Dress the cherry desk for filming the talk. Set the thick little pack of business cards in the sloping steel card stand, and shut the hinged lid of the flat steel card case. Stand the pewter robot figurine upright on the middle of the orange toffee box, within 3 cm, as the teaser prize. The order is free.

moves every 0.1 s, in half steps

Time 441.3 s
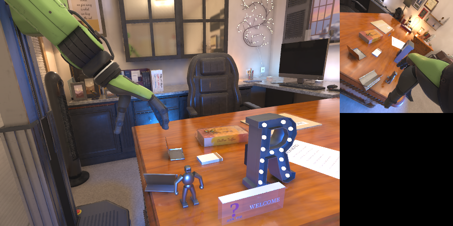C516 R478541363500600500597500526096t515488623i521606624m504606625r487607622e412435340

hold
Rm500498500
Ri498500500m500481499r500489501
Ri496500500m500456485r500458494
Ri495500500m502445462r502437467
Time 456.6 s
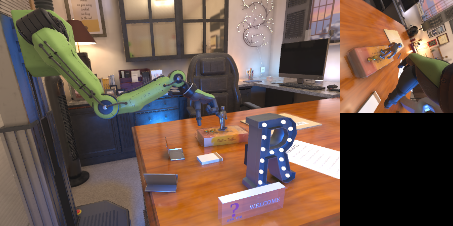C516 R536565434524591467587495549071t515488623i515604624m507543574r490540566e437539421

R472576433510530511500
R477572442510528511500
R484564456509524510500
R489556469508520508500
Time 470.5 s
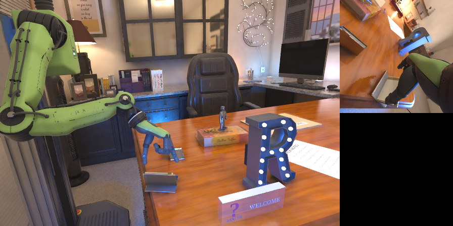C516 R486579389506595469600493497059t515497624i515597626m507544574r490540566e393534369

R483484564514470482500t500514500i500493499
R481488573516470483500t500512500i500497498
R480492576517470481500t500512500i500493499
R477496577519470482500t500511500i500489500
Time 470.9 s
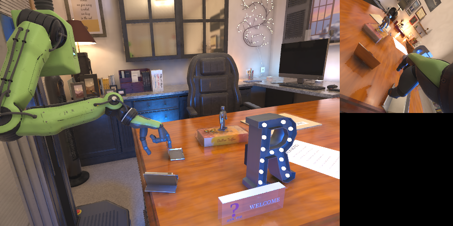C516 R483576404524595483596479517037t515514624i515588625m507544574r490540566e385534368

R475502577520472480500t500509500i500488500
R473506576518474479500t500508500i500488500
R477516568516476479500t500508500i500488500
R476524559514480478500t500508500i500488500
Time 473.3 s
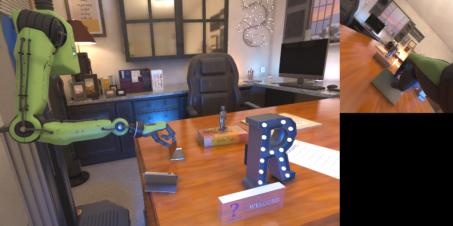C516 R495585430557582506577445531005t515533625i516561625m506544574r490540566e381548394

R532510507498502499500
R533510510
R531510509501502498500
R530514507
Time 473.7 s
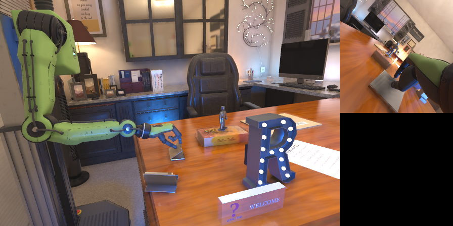C516 R502587431557582504577444530005t515533625i516561625m506544574r490540566e387550399

R524518506500502500500
R517518505
R512516503
R508514501498500499500
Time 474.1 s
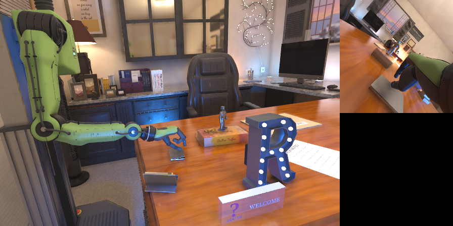C516 R506591432558582504578444529005t515533625i516561625m506544574r490540566e391551402

R504510500
R502506501
R500504500
Rt501498500
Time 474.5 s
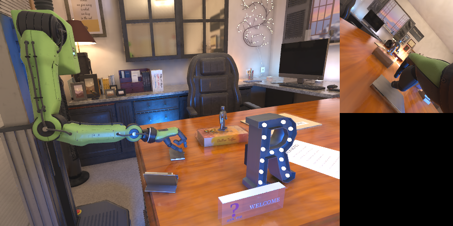C516 R506592432558581503577444530004t515534624i516561625m506544574r490540566e391551403

hold
R500498500t501497500
R500474500t501497501
R496446500t500492501i499505500
R477430499t500487500i499513500
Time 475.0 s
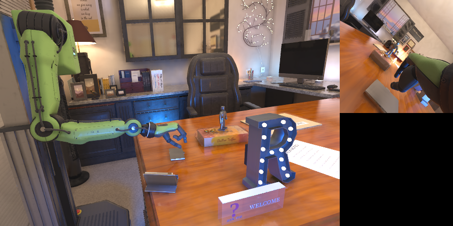C516 R506585432558582503577444530011t515528625i515564625m506544574r490540566e391551401

R457430494501498503500t500484500i500517500
R448442495501498503500i500513500
R450456495501496503500
R456468496
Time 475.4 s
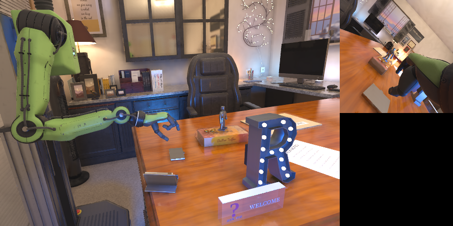C516 R495573431556583505578445531032t515515625i515579625m506544574r490540566e383548393

R466476498500496500500
R480486500500498500500
hold
hold
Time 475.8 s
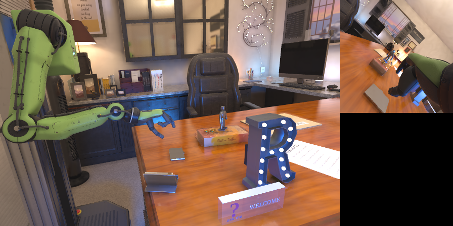C516 R491571431556583506578446532032t515514625i515579625m506544574r490540566e379546390

hold
hold
hold
hold
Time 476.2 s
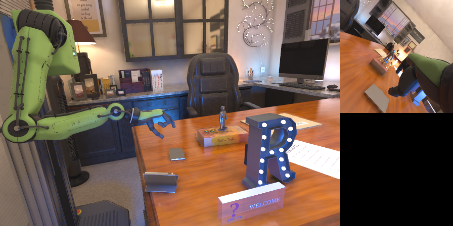C516 R491571431556583506578446532032t515514625i515579625m506544574r490540566e379546390

R500500500
hold
hold
hold
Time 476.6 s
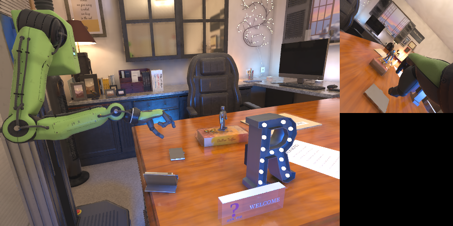C516 R491571431556583506578446532032t515514625i515579625m506544574r490540566e379546390

done
